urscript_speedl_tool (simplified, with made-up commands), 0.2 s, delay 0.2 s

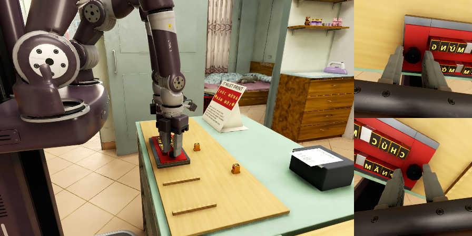R -16 312 590, -1 100 0, 79 0 -61, 33. L -60 315 755, -1 100 0, 19 1 -98, 33. Base. Camera 375, 0 32 95, 100 0 0

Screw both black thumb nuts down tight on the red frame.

right: speedl(in_tool([0.002, 0.002, -0.006, -0.01, -0.01, -1.73]), a=5)
right: rq_move(165)
left: speedl(in_tool([-0.001, 0.000, -0.006, 0.02, 0.02, -1.75]), a=5)
left: rq_move(165)
set_base([0.000, 0.000, 0.00])
